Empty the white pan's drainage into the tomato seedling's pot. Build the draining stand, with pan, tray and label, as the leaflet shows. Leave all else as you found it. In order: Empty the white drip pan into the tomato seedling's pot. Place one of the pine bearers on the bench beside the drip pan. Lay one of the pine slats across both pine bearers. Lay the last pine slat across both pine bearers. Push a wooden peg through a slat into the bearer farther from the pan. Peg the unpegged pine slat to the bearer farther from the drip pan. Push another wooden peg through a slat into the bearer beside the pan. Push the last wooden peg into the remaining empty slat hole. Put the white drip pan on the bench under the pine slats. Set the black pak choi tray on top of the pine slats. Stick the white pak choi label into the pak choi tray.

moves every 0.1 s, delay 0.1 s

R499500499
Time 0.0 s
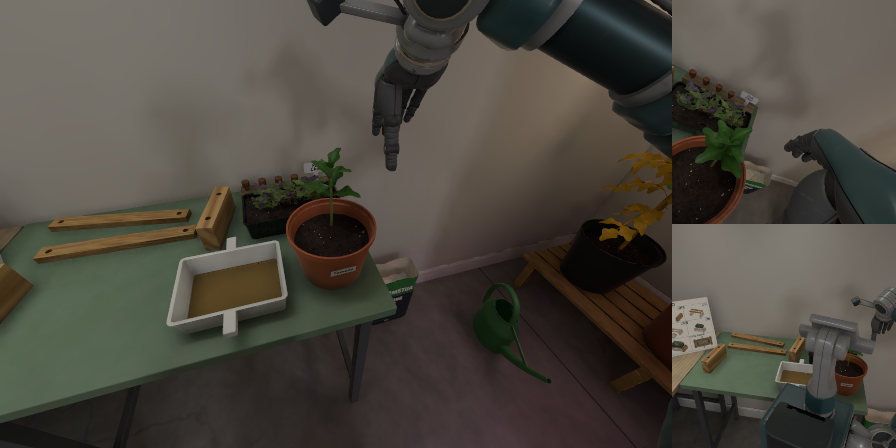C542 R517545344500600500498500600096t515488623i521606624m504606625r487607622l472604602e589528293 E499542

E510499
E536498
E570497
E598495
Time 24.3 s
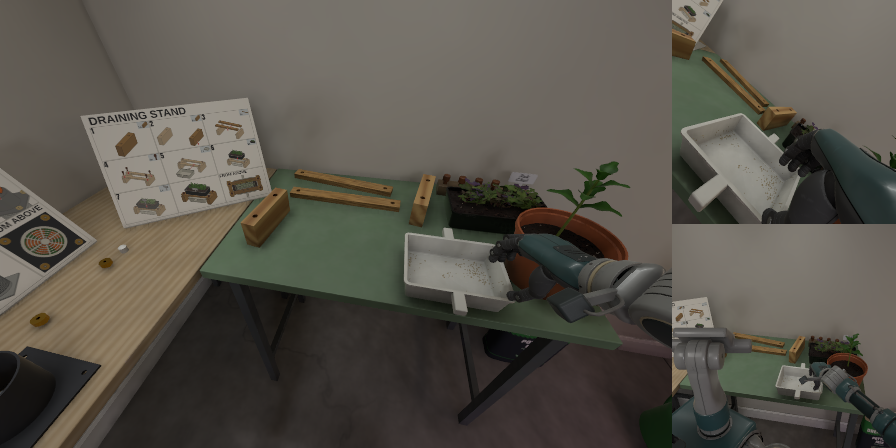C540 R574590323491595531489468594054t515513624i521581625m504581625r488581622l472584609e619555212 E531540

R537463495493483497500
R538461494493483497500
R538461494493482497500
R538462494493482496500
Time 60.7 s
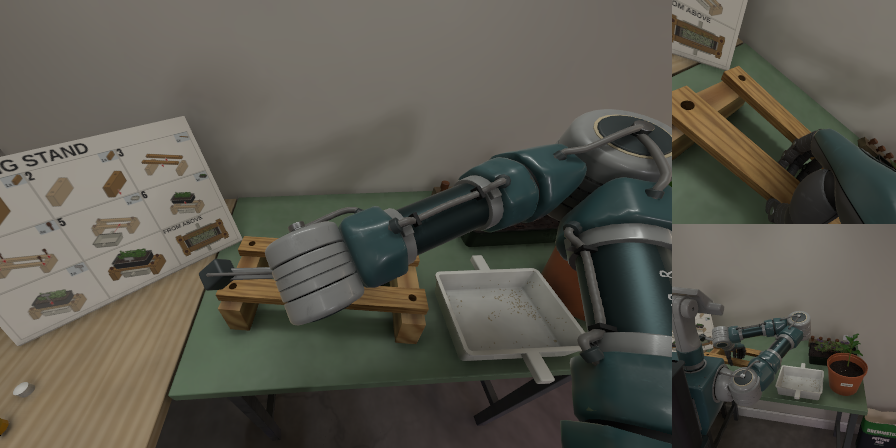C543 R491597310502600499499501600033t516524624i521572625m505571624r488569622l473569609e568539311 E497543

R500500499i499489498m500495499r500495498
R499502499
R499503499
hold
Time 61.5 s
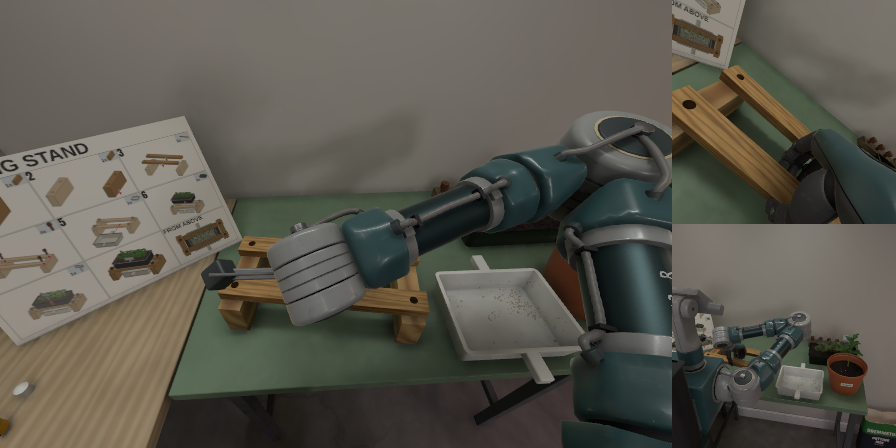C543 R491597310502600499499501600033t516523624i521572625m504571625r487569621l473569609e568539311 E497543

R498498500500499499500
hold
R499500499500499500500
R499501499
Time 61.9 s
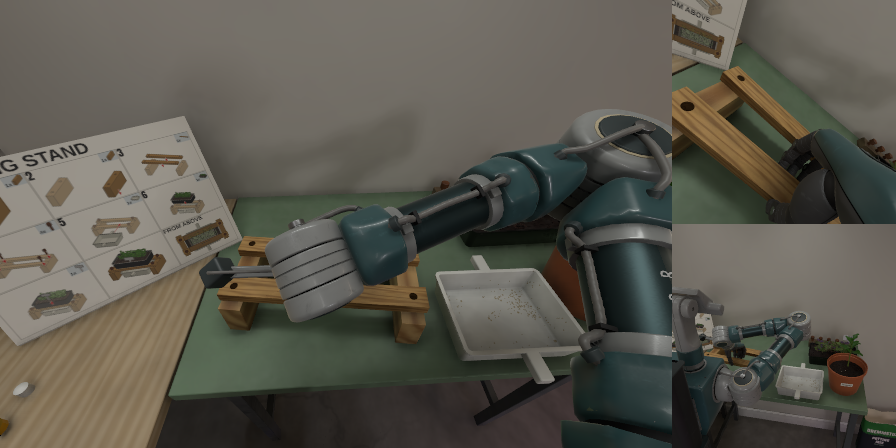C543 R491597310503600499498501600033t515523624i521572625m504571625r487569621l473569609e568539311 E497543

R500502499
hold
hold
Rt500515497i500492499m500497499r500498499
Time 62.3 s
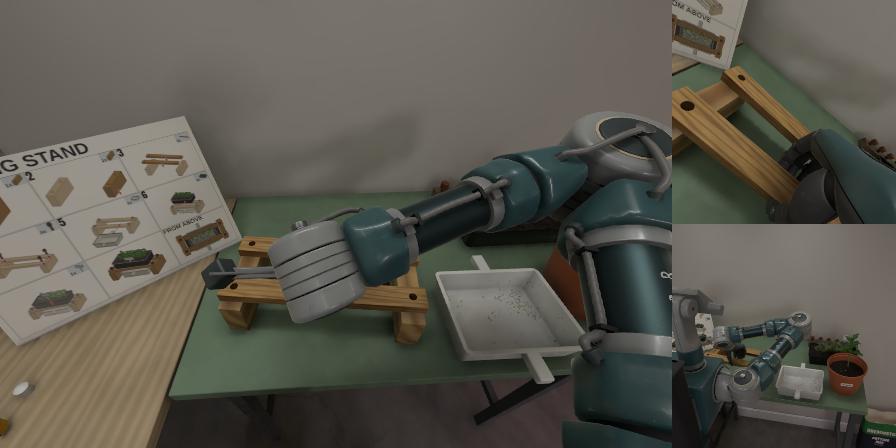C543 R491597310502600499498501600033t515523624i521572625m504571625r487569621l473569609e569539311 E497543

R499500499t500505499i500497500m500499500r500499500
Rt500499500i500501500m500501500r500501500l500501500
Rt500499500i500501500m500501500r500501500l500502500
Rt500499500i500502500m500502500r500502500l500503500
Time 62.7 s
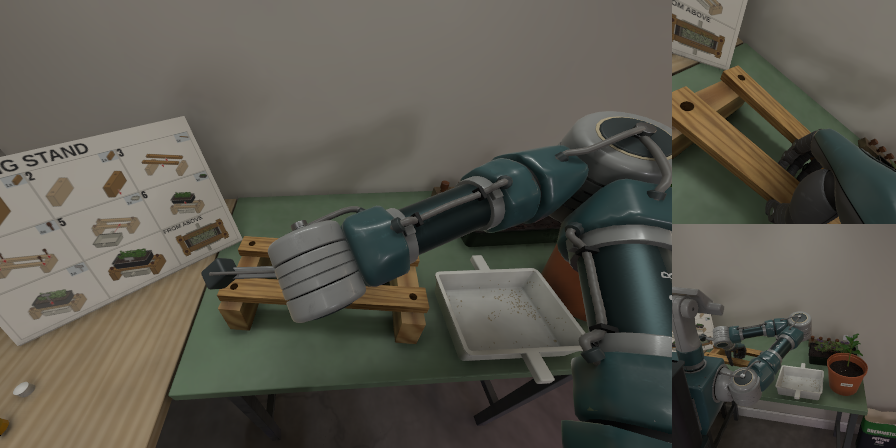C543 R491597310502600499498501600035t515522625i521572626m504571625r487570621l473570609e569539311 E497543

Rt500498500i500502500m500503500r500503500l500503500
Rt500493500i500505500m500506500r500507500l500507500
R499499499t500494500m500504500l500508500
Rt500497500i500502500
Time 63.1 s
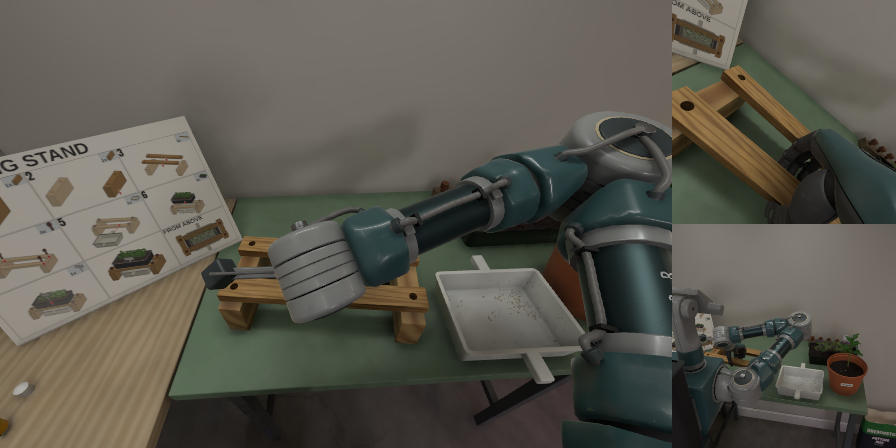C543 R491597310502600499498501600042t515519625i521576626m504575625r487574621l473574609e568539311 E497543

R499496499t500498500i500502500m500502501r500503500l500504500
R499489499t500498500i500502500m500503501r500503500l500503500
R497481503m500503500
R495474511
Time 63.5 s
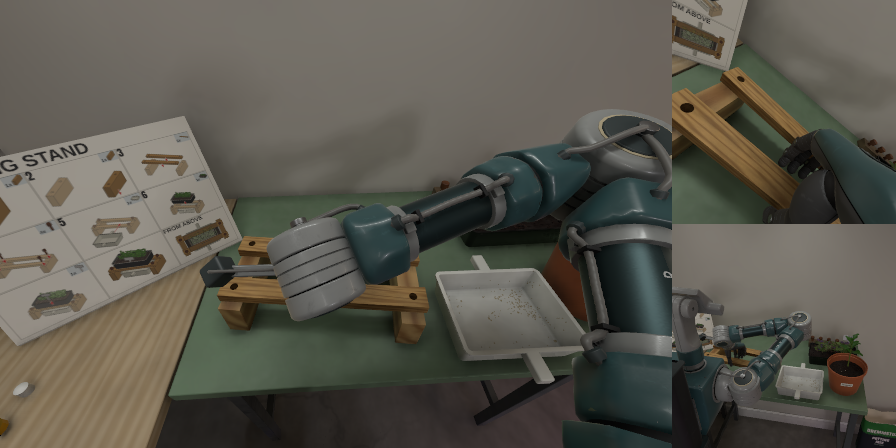C543 R491595310502600499498501600050t515515625i521579626m504579626r487579621l472581609e569538311 E497543

R491472522501501500500l500501500e501487496
R487478534501502501500e498491498
R484487542501502501500e494498502
R484495544501502501500e491505505
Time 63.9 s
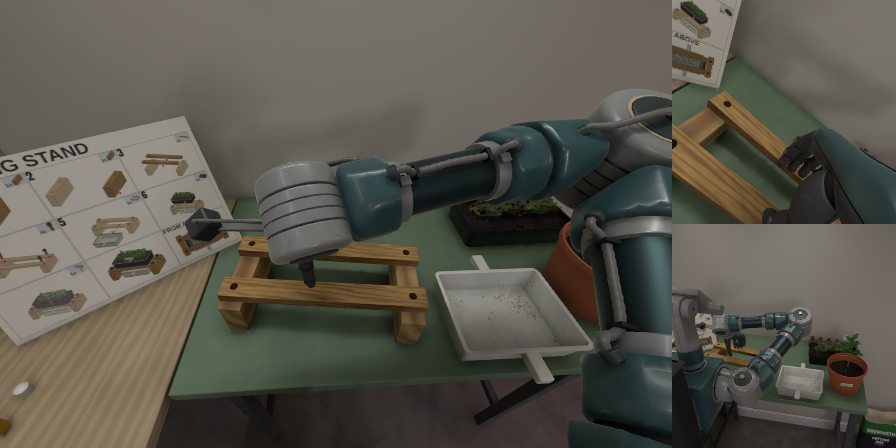C543 R488585319502600500499500600052t515514625i521580626m504581625r487580621l472583609e568533310 E497543

R486503537501502501500e491506505
R492511522
R496514508
R499509501
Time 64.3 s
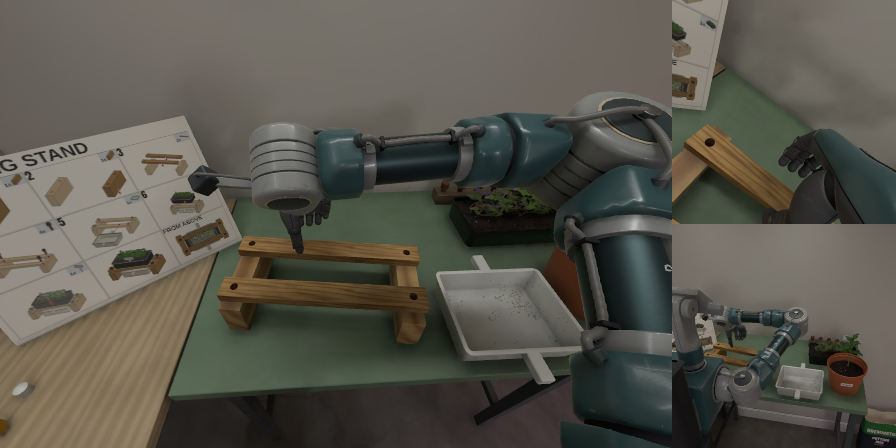C543 R482585334501600500501500600052t515514625i521580626m504581625r487580621l472583609e565535311 E497543

R499504499
hold
hold
R500505501500499500500
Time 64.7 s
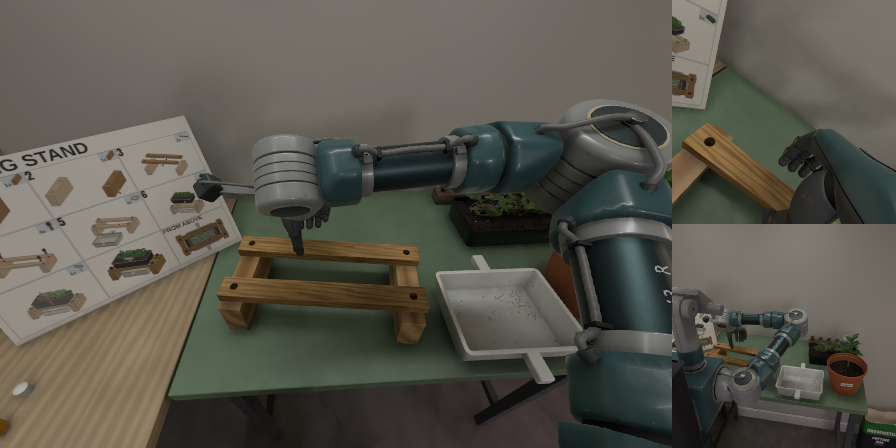C543 R482588334500600500502500600052t515514625i521580626m504581625r487580621l472583609e565537312 E497543

R502510502500497500500
R502514502
R501514500
R499515499
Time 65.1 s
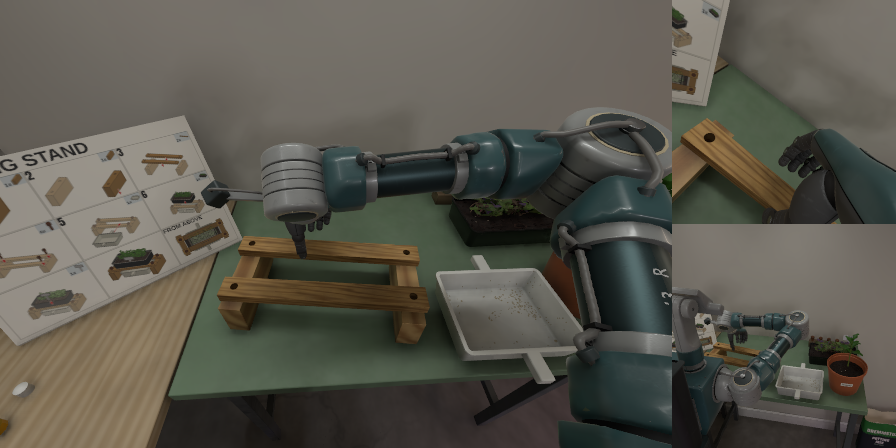C543 R483591335500600500499500600052t515514625i521580626m504581625r487580621l472583609e566539312 E497543

R499513499
R499508499
R499503499
hold
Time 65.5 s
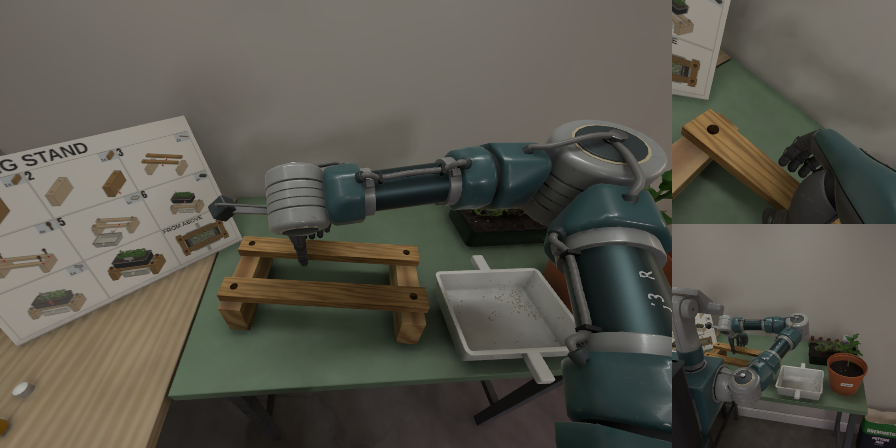C543 R483597335500600500499500600052t515514625i521580626m504581625r487580621l472583609e566542312 E497543

hold
Rt500503500i500497500m500497500r500497500l500497500
Rt500509500i500491500m500492500r500492500l500491500
Rt500512500i500488500m500488500r500488500l500487500
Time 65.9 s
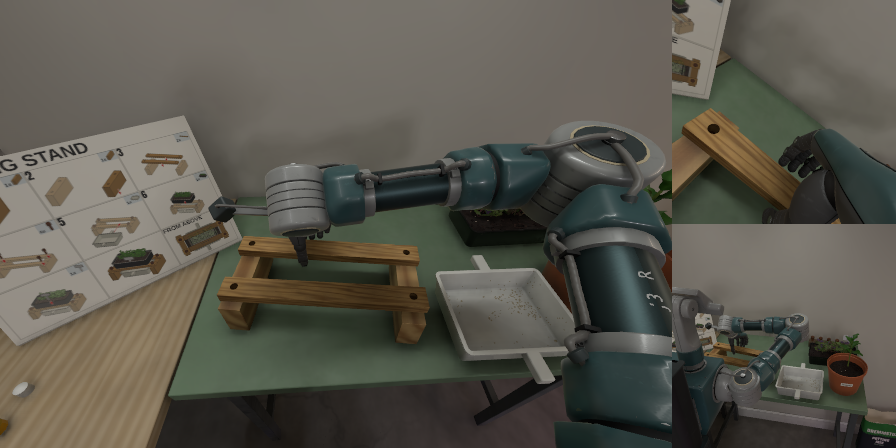C543 R483597335500600500499500600051t515514625i521579626m504580625r487580621l472582609e566542312 E497543

Rt500501500i500499500m500498500r500494500l500494500
Rt501507498i500497499m500500499r500496500l500497500
Rt501517496i500491498m500498499
Rt502529491i499484496m500492498r500497500l500497500
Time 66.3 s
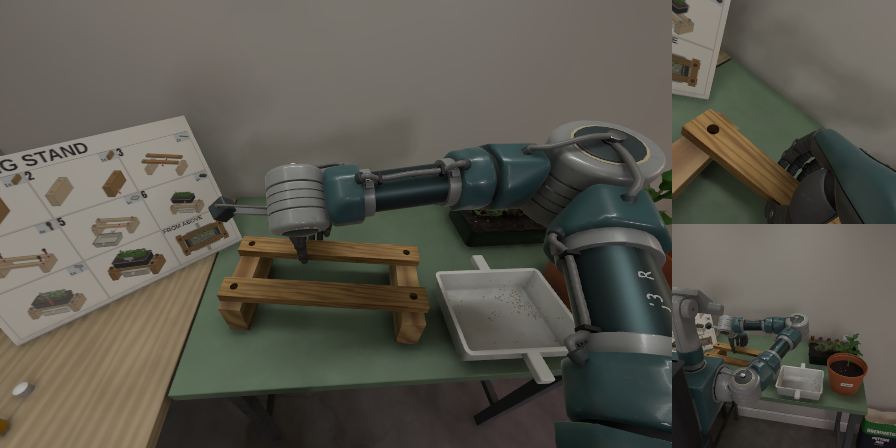C543 R483597336500600500499500600038t515521625i521573626m504573625r487570621l472572609e566542312 E497543

Ri499483496r501495499
Rt502526492i499482496
Rm500493498r501494499l500499500
hold
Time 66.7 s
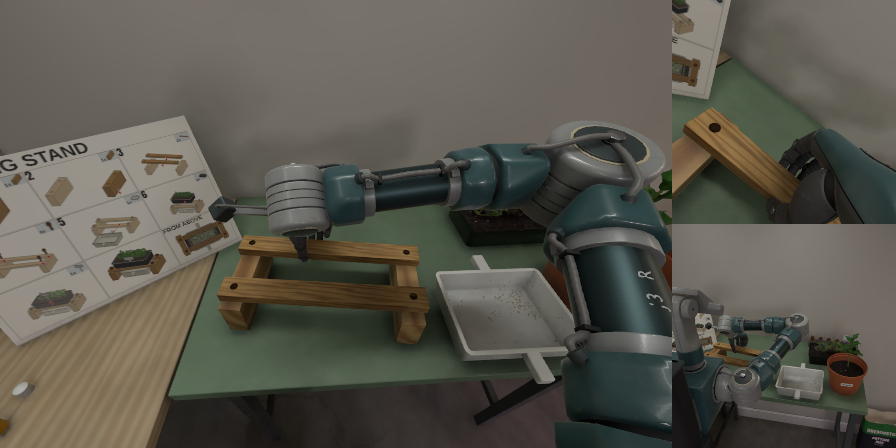C543 R483597335500600500499500600033t515524624i521572625m504571625r487570622l472569609e566542312 E497543

hold
R499500499500499500500
hold
hold
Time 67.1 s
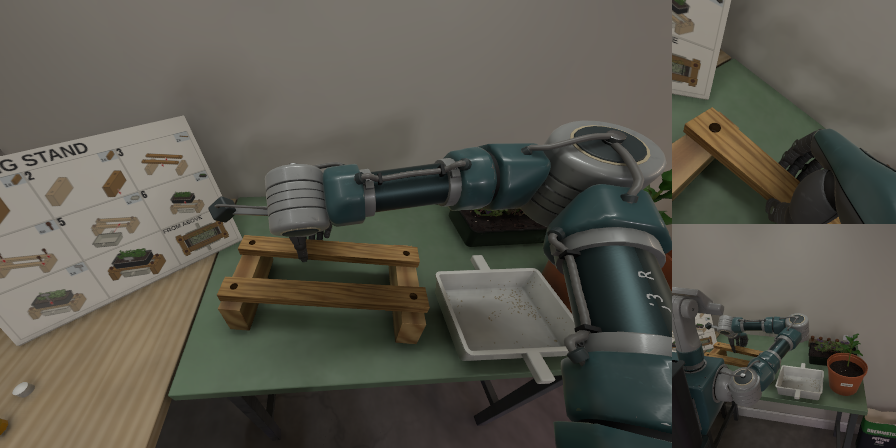C543 R483597336500600500498500600033t516524624i520572626m504571625r487569622l472569609e566542312 E497543

R499500500500499500500
R499500500500498499500
hold
hold
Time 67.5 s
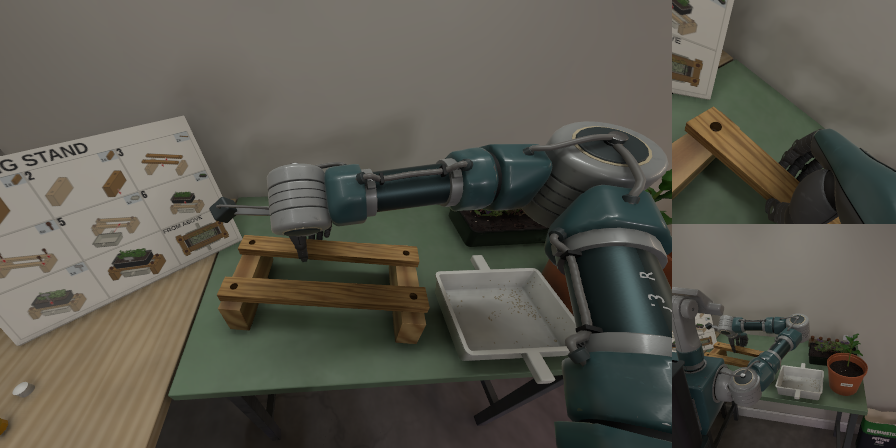C543 R483597336500600500497500600033t516524624i520572626m504570624r488568622l472569609e567542312 E497543

R499499499500499500500
Rt500527492
hold
hold
